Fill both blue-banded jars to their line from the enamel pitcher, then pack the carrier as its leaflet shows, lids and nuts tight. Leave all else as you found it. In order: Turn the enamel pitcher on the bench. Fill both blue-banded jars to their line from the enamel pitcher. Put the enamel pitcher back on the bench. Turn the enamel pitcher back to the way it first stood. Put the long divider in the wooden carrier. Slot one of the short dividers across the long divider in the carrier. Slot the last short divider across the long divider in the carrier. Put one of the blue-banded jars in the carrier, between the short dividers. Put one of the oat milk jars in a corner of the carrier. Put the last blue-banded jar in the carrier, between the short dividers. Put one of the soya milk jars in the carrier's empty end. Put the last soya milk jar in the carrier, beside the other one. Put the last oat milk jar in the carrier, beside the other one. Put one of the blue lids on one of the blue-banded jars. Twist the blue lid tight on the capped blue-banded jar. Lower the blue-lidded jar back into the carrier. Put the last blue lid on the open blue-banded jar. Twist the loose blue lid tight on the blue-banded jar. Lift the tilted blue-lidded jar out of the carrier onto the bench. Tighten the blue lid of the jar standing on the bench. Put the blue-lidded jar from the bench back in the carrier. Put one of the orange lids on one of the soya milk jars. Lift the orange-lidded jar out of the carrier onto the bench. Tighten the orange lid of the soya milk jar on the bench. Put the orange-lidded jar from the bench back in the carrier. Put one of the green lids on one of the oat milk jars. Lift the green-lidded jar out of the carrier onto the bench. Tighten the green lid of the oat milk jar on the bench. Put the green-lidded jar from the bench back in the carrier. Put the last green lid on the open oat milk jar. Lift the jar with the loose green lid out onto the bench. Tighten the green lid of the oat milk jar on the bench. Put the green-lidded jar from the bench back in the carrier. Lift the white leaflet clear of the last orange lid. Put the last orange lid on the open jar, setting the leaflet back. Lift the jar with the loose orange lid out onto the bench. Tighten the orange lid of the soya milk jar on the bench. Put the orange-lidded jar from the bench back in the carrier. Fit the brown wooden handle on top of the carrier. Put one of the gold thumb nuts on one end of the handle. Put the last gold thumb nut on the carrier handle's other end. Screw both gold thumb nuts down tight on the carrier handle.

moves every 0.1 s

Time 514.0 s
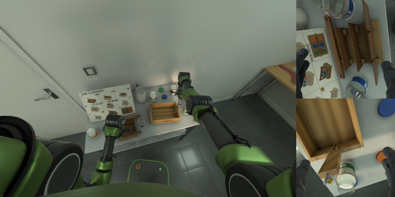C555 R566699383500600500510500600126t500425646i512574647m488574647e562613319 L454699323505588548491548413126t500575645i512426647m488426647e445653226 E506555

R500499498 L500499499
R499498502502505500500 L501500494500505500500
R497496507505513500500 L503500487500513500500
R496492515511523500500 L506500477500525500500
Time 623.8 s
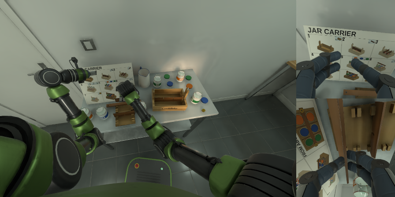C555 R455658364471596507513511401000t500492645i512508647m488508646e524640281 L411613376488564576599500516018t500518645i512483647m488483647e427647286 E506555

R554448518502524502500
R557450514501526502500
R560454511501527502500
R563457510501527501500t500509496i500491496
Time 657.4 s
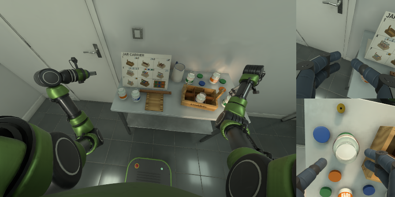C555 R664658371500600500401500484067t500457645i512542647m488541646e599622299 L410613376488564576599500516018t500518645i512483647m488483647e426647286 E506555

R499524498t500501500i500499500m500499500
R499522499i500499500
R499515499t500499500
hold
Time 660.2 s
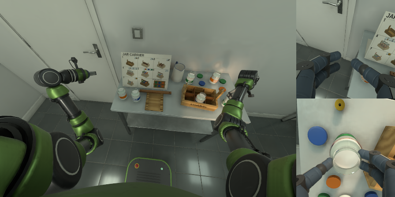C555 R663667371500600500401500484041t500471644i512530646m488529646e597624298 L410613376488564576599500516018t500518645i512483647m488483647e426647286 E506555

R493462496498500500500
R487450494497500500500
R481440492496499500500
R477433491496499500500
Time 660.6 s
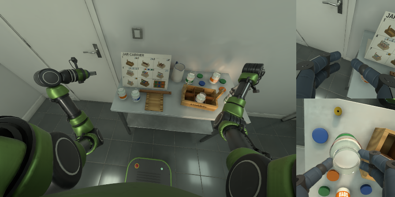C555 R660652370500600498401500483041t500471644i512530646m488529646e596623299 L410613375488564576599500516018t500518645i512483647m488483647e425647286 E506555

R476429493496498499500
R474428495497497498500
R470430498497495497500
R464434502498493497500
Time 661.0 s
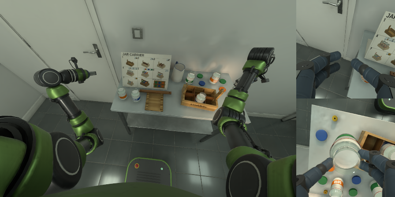C555 R652629368503600494402502480041t500471644i512530646m488529646e595619304 L410613375488564576599500516018t500518645i512483647m488483647e426647286 E506555

R454445508499489498500
R444459513499485499500
R436478517500483501500
R432493518501484502500
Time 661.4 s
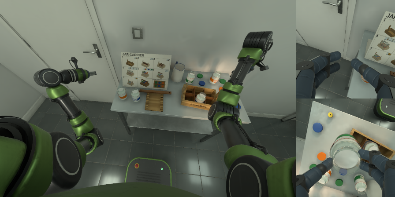C555 R635614372506600494406504465041t500471644i512530646m488529646e588617310 L410613375488564576599500516018t500518645i512483647m488483647e426647286 E506555

R431506517503486504500
R431513514503488506500
R432520511503489506500
R433525507503490506500
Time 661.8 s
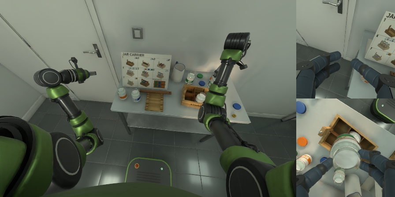C555 R611618378501600498413500451041t500471644i512530646m488529646e577622309 L410613375488564576599500516018t500518645i512483647m488483647e426647286 E506555

R437533504502490505500
R442539501502490503500
R452547499501491500500
R463551498501492498500
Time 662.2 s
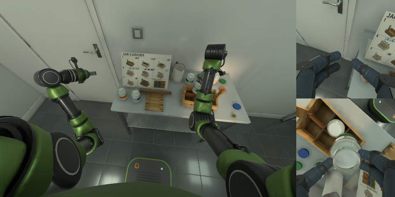C555 R591632379498600500419498441041t500471644i512530646m488529646e567631303 L410613375488564576599500516018t500518645i512483647m488483647e426647286 E506555

R478545498501494498500
R489535499501496498500
R497520499
hold
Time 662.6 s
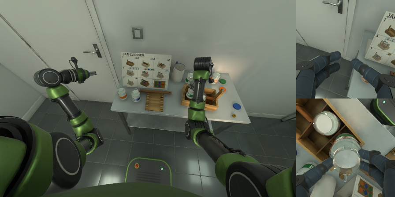C555 R585646379501600501423501437041t500471644i512530646m488529646e563638295 L410613375488564576599500516018t500518645i512483647m488483647e426647286 E506555

hold
hold
hold
hold
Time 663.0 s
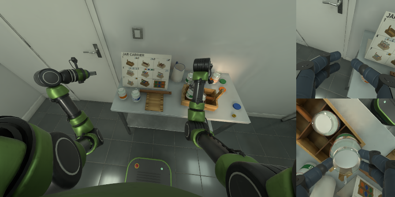C555 R585646379501600501423501437041t500471644i512530646m488529646e563638295 L410613375488564576599500516018t500518645i512483647m488483647e426647286 E506555

hold
hold
R501498498
hold
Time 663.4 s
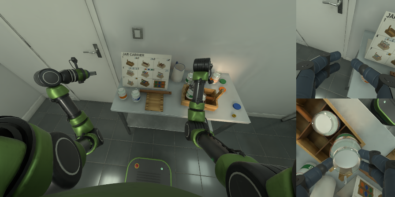C555 R585646379501600501423501437041t500471644i512530646m488529646e563638295 L410613375488564576599500516018t500518645i512483647m488483647e426647286 E506555

hold
R502504499499500501500
R503510500
R503515500
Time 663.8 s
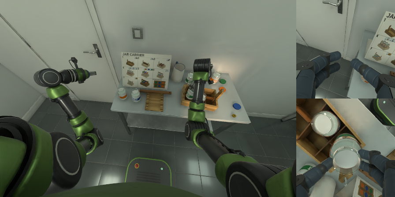C555 R585648379500600500423500437041t500471644i512530646m488529646e563638295 L410613376488564576599500516018t500518645i512483647m488483647e426647286 E506555

R502515499499500501500
R501509499
hold
R500499499
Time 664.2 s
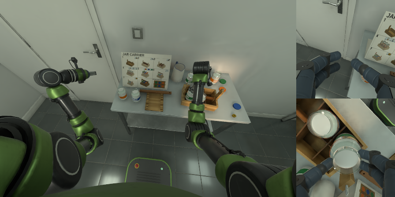C555 R586653379499600499423499437041t500471644i512530646m488529646e564639293 L410613375488564576599500516018t500518645i512483647m488483647e426647286 E506555

hold
hold
R500508498
R500518498
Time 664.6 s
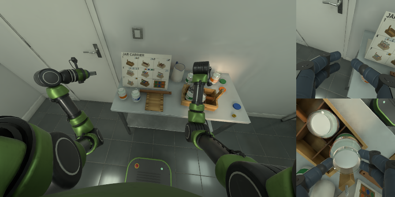C555 R586653379499600499423499437041t500471644i512530646m488529646e564639293 L410613375488564576599500516018t500518645i512483647m488483647e426647286 E506555

R500527498
R501528499
R501523499
R500518499t500524492i500478494m500479494
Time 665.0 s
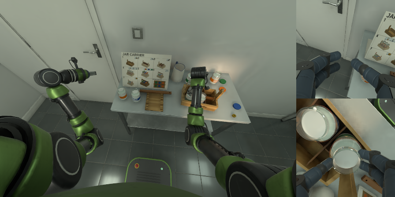C555 R586663379499600499423499437041t500471644i512530646m488529646e563642290 L410613375488564576599500516018t500518645i512483647m488483647e426647286 E506555

R500509499t500508498i500492498m500492498
R500503499t500499500i500501500m500501500
Rt500498500i500502500m500502500
Rt500497500i500503500m500503500
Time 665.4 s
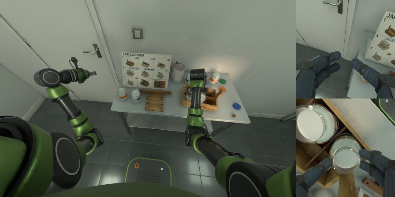C555 R586665380499600499423499437045t500469644i512532646m488531646e563642289 L410613376488564576599500516018t500518645i512483647m488483647e426647286 E506555

Rt500497500i500504500m500504500
Rt500491501i500509500m500508500
Ri500507500
hold
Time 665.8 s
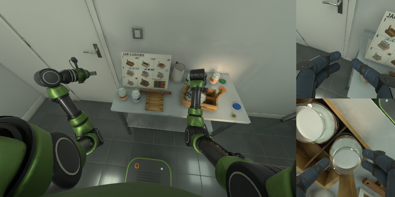C555 R586666379499600499423499437060t500461645i512539646m488537646e563642289 L410613376488564576599500516018t500518645i512483647m488483647e426647286 E506555

Ri500501500
R500498499
R500492499
R500484499
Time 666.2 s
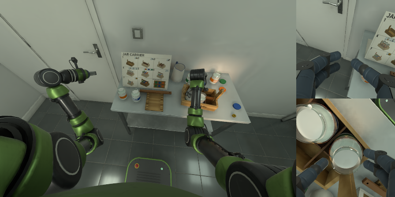C555 R586665379499600499423499437063t500459645i512540646m488539646e563642289 L410613376488564576599500516018t500518645i512483647m488483647e426647286 E506555

R501479499
R501479499
R501485499
hold
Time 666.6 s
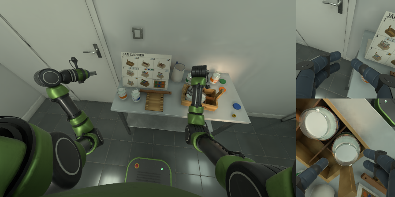C555 R586659379499600499423499437063t500459645i512540646m488539646e563641291 L410613376488564576599500516018t500518645i512483647m488483647e426647286 E506555

hold
hold
hold
R494492506502498498500t500497500i500502500m500503500
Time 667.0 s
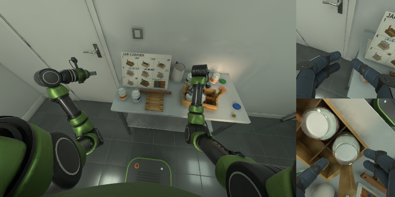C555 R586658379499600499423499437063t500459645i512540646m488539646e563640292 L410613376488564576599500516018t500518645i512483647m488483647e426647286 E506555

R486483514504496495500
R472473526507493493500
R459469534509490493500
R445473537509488495500
